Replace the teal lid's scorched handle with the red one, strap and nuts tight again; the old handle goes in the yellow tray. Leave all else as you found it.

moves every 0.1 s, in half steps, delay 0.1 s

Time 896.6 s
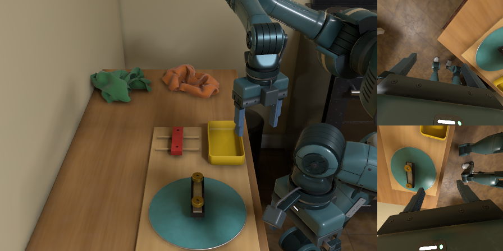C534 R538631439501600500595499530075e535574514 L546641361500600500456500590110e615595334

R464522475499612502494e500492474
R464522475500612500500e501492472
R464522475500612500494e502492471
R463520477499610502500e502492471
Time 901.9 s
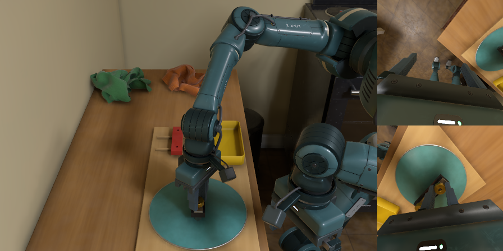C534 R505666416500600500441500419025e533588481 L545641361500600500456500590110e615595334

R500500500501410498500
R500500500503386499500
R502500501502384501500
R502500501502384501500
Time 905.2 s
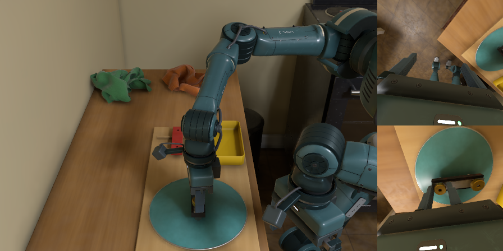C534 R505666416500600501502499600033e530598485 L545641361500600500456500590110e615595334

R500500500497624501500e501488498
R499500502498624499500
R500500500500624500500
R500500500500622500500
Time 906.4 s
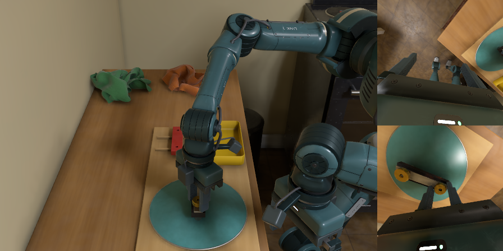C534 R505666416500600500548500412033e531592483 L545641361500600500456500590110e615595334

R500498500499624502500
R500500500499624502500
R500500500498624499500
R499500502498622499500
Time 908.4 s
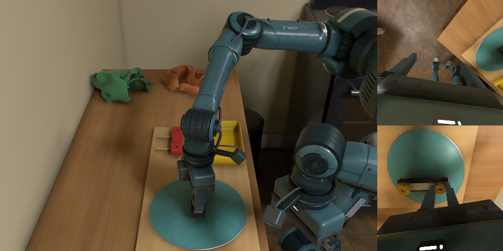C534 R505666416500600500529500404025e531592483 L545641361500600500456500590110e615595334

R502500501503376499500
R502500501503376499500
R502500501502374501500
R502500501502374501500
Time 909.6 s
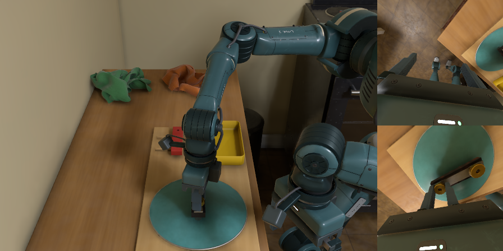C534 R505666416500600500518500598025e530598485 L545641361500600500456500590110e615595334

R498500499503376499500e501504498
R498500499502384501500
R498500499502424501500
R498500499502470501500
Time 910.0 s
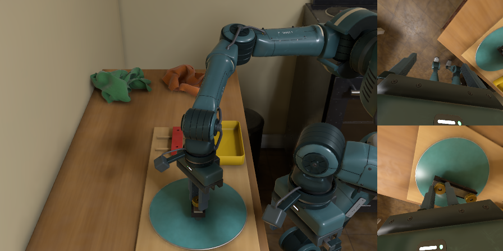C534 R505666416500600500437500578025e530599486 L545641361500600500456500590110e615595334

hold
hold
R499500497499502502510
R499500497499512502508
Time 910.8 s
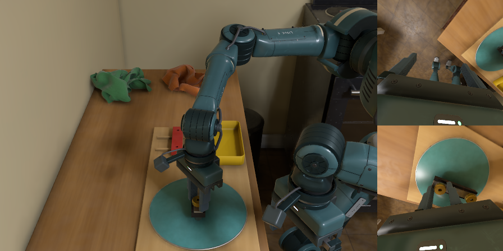C534 R505666416500600500454500589033e530599485 L545641361500600500456500590110e615595334

R500500500500626500500
R502500501498626499500
R500500500497624501500e501486498
R500500500499624502500
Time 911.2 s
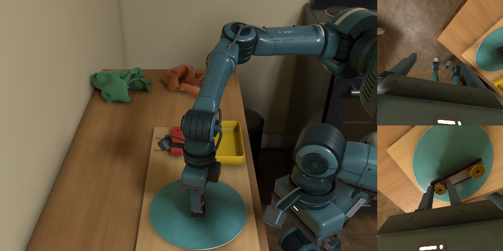C534 R505666416500600500539500592033e530598485 L545641361500600500456500590110e615595334

R501500498500624500500
R500500500498624499500
R499498502497624501500
R500498500499626502500
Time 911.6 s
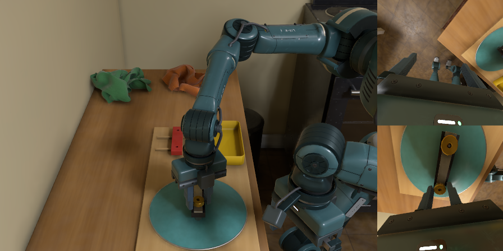C534 R505666416500600500596500528033e530596484 L545641361500600500456500590110e615595334

R500500500500624500500e504486493
R500502500498624499500
R500500500498624499500
R500498500498624499500
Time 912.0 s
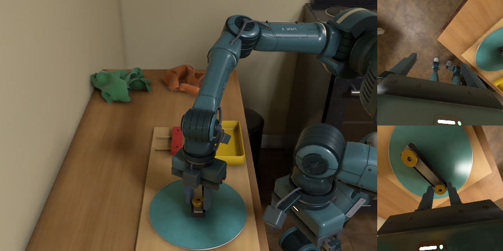C534 R505666416500600500582500443033e531593484 L546641361500600500456500590110e615595334

R500500500500626500500
R500500500500624500500e505482492
R500500500499622502500
R500498500499624502500
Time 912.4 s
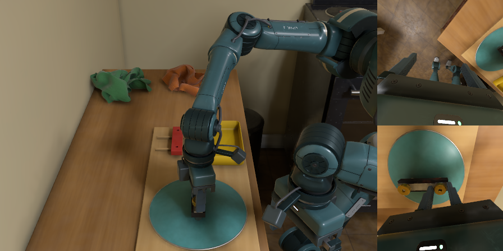C534 R505666416501600500507500400033e532591483 L545641361500600500456500590110e615595334

R500500500498624499500
R497500501498624499500
R499500502500624500500
R500500500500618500487
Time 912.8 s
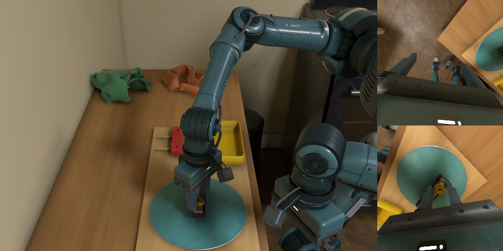C534 R505666416500600500428500431033e533588481 L545641361500600500456500590110e615595334

R501500498500576500500
R500500500500530500500
hold
R500500500500492500500
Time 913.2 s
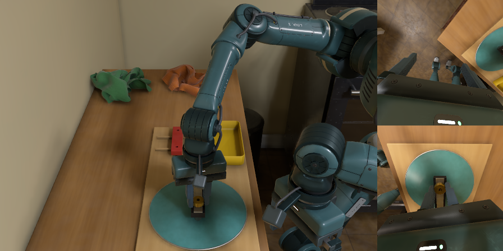C534 R505666416500600500402500480025e533586480 L546641361500600500456500590110e615595334

R500500500500450500494e499502502
R500500500500406500500
R500500500500380500500
R500500500500376500500
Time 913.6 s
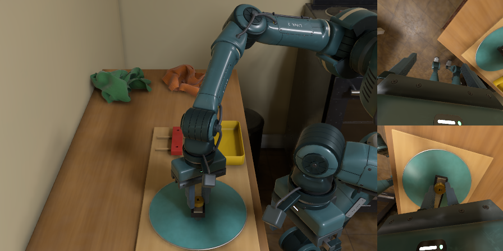C534 R505666416500600500414500449025e533587481 L545641361500600500456500590110e615595334

R500500500502374501500
R502500501502374501500
R502500501503378499500
R502500501503376499500
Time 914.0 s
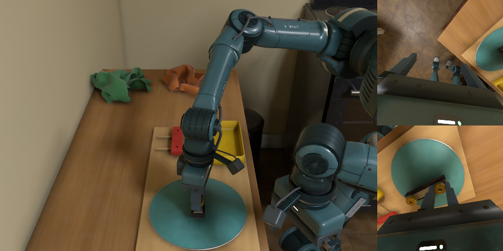C534 R505666416500600499485499401025e532590483 L545641361500600500456500590110e615595334

R502500501503376499500e499508502
R502500501502376501500
R502500501502376501500
R502500501503376499500
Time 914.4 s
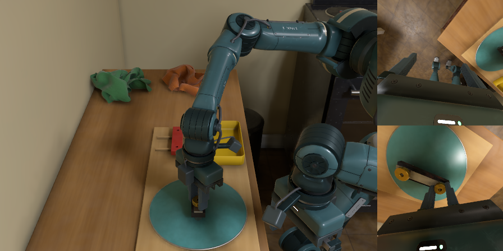C534 R505666416500600499567500426025e531592484 L545641361500600500456500590110e615595334

R500500500503376499500
R500500500502374501500
R499500502502376501500
R499500502502376501500e499504502
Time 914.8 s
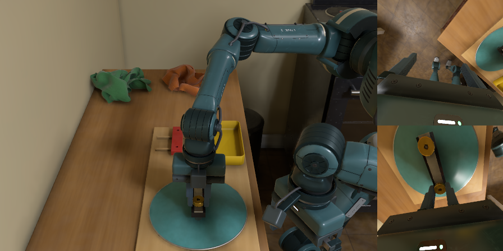C534 R505666416500600500600500505025e530595484 L545641361500600500456500590110e615595334

R499500502502376501500
R500500500502376501500
R500500500502376501500
R498500499500376500500
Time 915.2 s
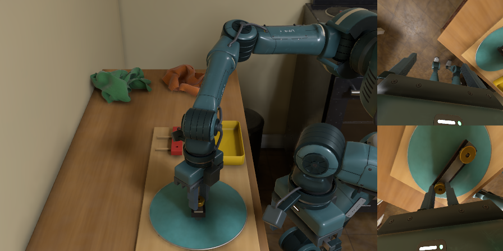C534 R505666416500600500559500581025e530597485 L546641361500600500456500590110e615595334

R498500499502374501500
R498500499502376501500
R500502500502376501500e500500500
R500502500503384499500
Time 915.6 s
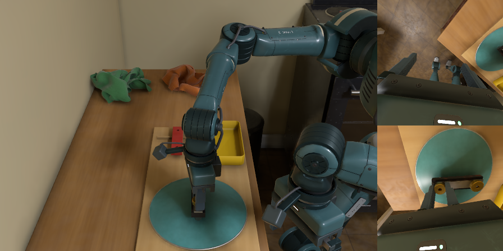C534 R505666416500600500475500597025e530599486 L545641361500600500456500590110e615595334

R500502500503424499500
R501502498500468500500
hold
hold
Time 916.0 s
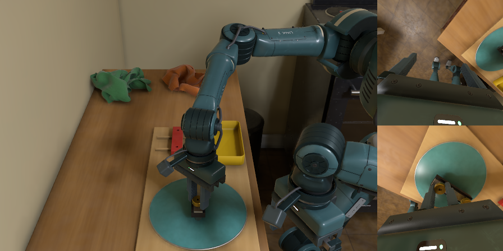C534 R505666416500600500428500569025e530599486 L545641361500600500456500590110e615595334

R501502498500502500510
R501502498500512500508
R498500499500550500500
R497498501500592500500
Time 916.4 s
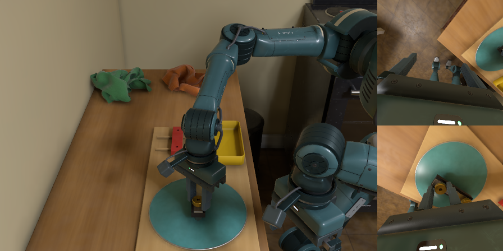C534 R505666416500600500430500571033e530599485 L545641361500600500456500590110e615595334

R500498500499616502500
R500500500499624502500
R500500500498626499500
R500500500498624499500e502486497
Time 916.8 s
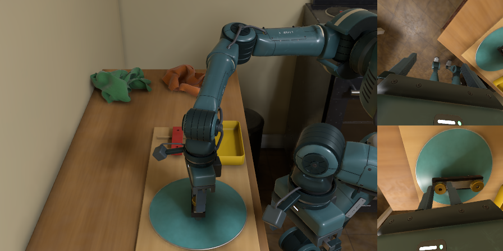C534 R505666416499600500496500600033e530598485 L545641361500600500456500590110e615595334

R500500500498626499500
R500498500499624502500
R500502500500624500500
R500500500500624500500
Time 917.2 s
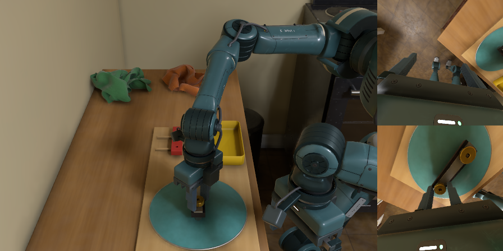C534 R505666416500600500575500566033e530596485 L546641361500600500456500590110e615595334

R500500500497624501500
R500498500497624501500
R500500500498624499500e503486495
R500500500500626500500
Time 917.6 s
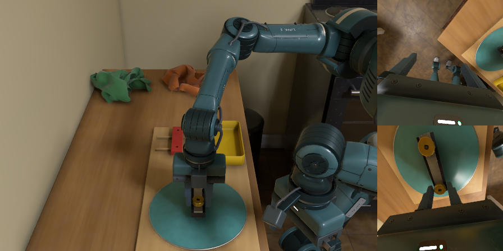C534 R505666416500600500599500484033e530595484 L546641361500600500456500590110e615595334

R500500500500624500500
R500500500500622500500
R499500502500624500500
R500500500499624502500
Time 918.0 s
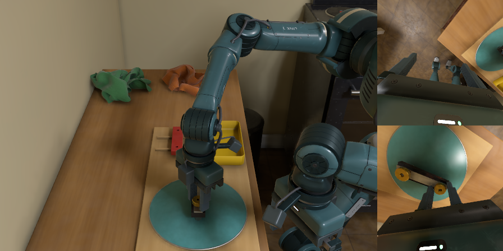C534 R505666416500600500550500413033e531592483 L546641361500600500456500590110e615595334

R500500500499626502500e506480494
R500500500497624501500
R500498500498624499500
R500500500498624499500
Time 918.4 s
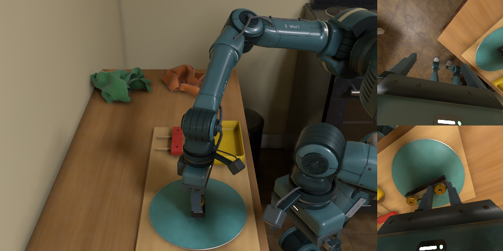C534 R505666416500600500464500407033e532589482 L545641361500600500456500590110e615595334

R500500500500624500500
R500500500500616500487
R498498499500576500500
R499500502500530500500
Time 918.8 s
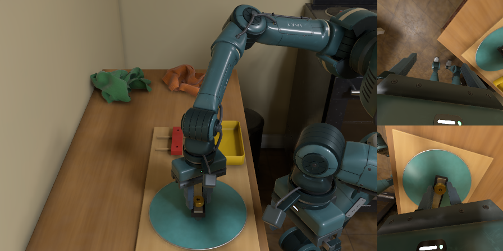C534 R505666416500600500406500466030e533586480 L545641361500600500456500590110e615595334

hold
R499500502500492500500
R499500502500452500494
R500500500500406500500
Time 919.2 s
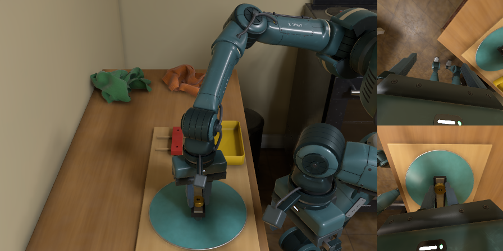C534 R505666416500600500403500478025e533586480 L546641361500600500456500590110e615595334

R500500500500382500500
R500500500502376501500
R500500500502374501500e497510505
R500500500502374501500
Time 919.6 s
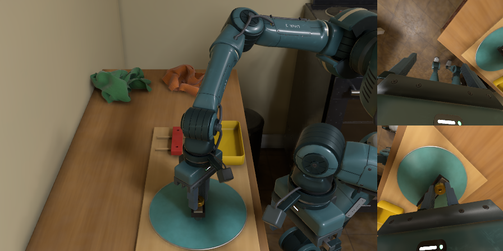C534 R505666416500600500444500417025e532589482 L545641361500600500456500590110e615595334

R500500500503376499500
R500500500503376499500
R500500500502376501500
R500500500502374501500
